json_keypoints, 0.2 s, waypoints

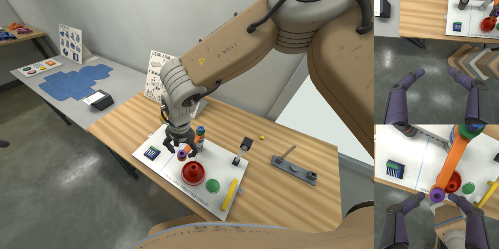R 347 -51 981, 0 0 -100, -48 -88 0, 47, tips 0 -32 146, 0 32 146. L 358 358 1189, 23 -19 -95, -64 -77 0, 50, tips 0 34 146, 0 -33 147. Base. Head -13 49. Camera 94 -15 1430, 64 -15 -75, -22 -98 0
{"right": {"points": [347.6, -50.8, 1101.2, 363.4, -21.3, 981.2, 331.2, -80.5, 981.3], "thumb": [0.0, -32.5, 146.1], "index": [0.0, 31.6, 146.4]}, "left": {"points": [330.4, 380.7, 1303.1, 335.6, 330.9, 1188.6, 380.3, 384.7, 1188.6], "thumb": [0.0, 33.6, 146.0], "index": [0.0, -33.0, 146.7]}, "base": [0.0, 0.0, 0.000], "head": [-0.222, 0.849]}

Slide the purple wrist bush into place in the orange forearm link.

{"right": {"points": [347.0, -50.4, 1098.0, 363.6, -20.6, 978.1, 331.1, -80.5, 978.0], "thumb": [0.0, -33.1, 146.1], "index": [0.0, 31.8, 146.4]}, "left": {"points": [329.7, 380.6, 1303.3, 335.0, 330.9, 1188.7, 379.6, 384.7, 1188.8], "thumb": [0.0, 34.3, 146.0], "index": [0.0, -32.8, 146.8]}}
